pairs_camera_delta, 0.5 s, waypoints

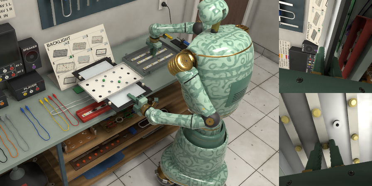R 93 -271 2221, -6 74 67, 67 53 -52, 17. L -58 20 1770, -69 -52 50, -8 74 67, 7. Base. Camera 1314, 6 -74 -67

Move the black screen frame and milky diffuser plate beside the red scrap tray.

R: position x=+0 y=+10 z=+9 rotation rx=+0.1 ry=-0.1 rz=+0.1 grip=-17 | L: position x=+1 y=-1 z=-1 rotation rx=+0.9 ry=-0.6 rz=+0.7 grip=-7 | base forward=+0 left=+0 turn_left=+0.0
